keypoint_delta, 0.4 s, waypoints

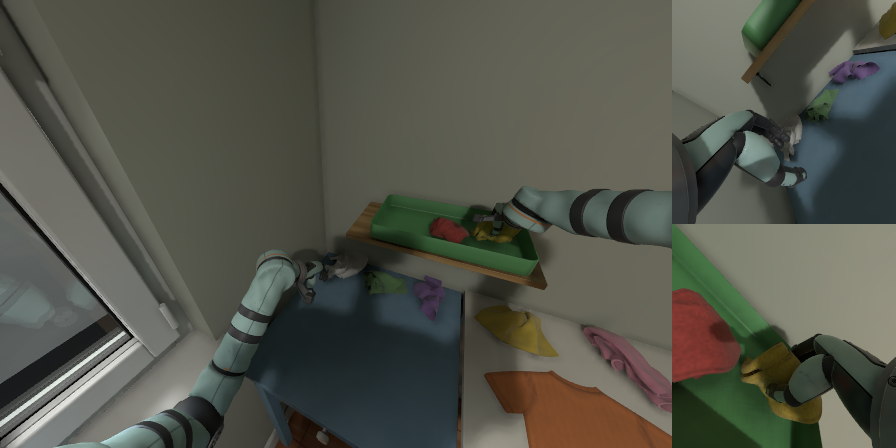R 418 343 504, 14 95 28, 43 -31 85, 20, tips 13 23 104, 18 56 105, 3 56 105. L -60 493 451, 9 98 15, -49 17 -85, 40, tips 13 -13 104, 18 -65 105, 4 -66 105. Base. Head 17 29. Camera 1457, -1 53 85, 100 2 0

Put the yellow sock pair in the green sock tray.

R501509503488502475485514469t500500500i500500500m500500499 L500500500502499504498501496t500500500i500501500m500500500 B500500500
